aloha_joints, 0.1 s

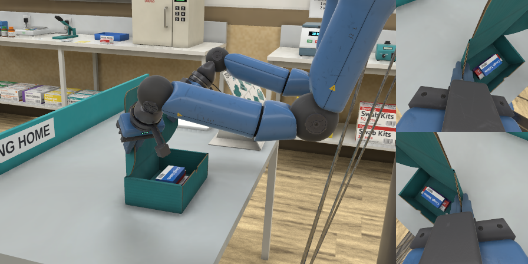R joints 5 -1 106 28 -71 -41, 550 -161 172, 56 39 -73, 57 -82 0, 7. L joints 3 10 93 35 -77 -55, 589 115 172, 42 -54 -73, -79 -62 0, 7. Torso joints 771. Base. Camera 274 1101 546, 14 -94 -31, -99 -16 2
[0.044, 0.171, 1.615, 0.605, -1.338, -0.956, 0.07, 0.093, -0.019, 1.845, 0.480, -1.247, -0.719, 0.07, 0.771, 0.000, 0.000, 0.000]

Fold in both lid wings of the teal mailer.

[-0.010, 0.107, 1.696, 0.503, -1.242, -0.761, 0.00, 0.013, -0.067, 1.896, 0.335, -1.157, -0.488, 0.00, 0.771, 0.000, 0.000, 0.000]
